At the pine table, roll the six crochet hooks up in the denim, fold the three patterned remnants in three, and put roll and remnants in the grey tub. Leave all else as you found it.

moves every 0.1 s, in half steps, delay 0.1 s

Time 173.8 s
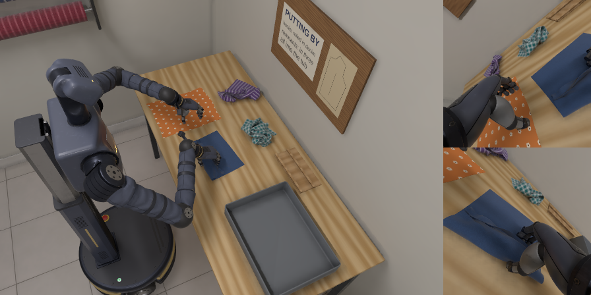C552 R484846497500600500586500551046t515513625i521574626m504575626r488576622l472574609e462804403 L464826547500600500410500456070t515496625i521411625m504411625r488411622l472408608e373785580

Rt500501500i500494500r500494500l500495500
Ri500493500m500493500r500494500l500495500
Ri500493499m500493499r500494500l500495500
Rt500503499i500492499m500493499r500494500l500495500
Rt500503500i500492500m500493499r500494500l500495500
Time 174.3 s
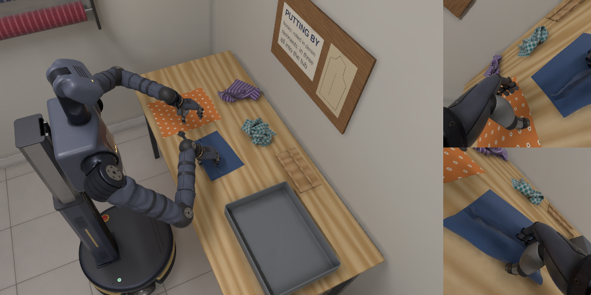C552 R484846497500600500586500551046t515508625i521570626m504569626r488568622l472566609e462804403 L464826547500600500410500456070t515496625i521411625m504411625r488411622l472408608e373785580

Rt500503500i500494500m500493499r500494499l500495500
Ri500499499m500494499r500493499l500495500
Rt499504500m501494499r500494499l500495500
Rt499504500m501494499r500495500l500495500
Rt499507500i500497500m500498499r500498500l500501500
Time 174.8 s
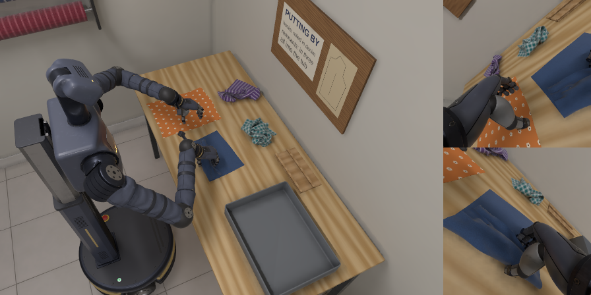C552 R484846497500600500586500551046t516504624i521566625m504563626r487560622l472558609e462804403 L464826547500600500410500456070t515496625i521411625m504411625r488411622l472408608e373785580

Rt500514500i500494499m500497498
Rt500520499i499492498m500496498
Rt500521499i499491498m500494498r500497499l501500500
Ri499491498l501498500
Rt500520499i500490498m501493498l500498500
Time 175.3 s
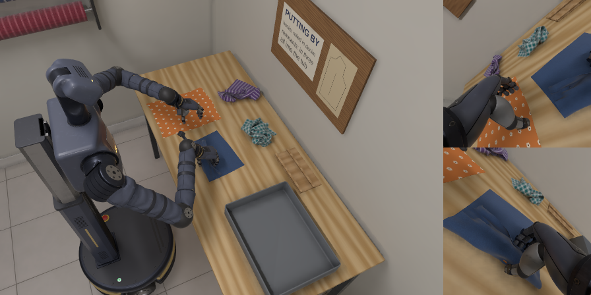C552 R484846497500600500586500551042t516506624i521564625m504563625r487559622l472559609e462804403 L464826547500600500410500456070t515496625i521411625m504411625r488411622l472408608e373785580

Rt500521498m501493498l500498500
Ri500489497
Rt500522498m500493498l500498500
hold
hold
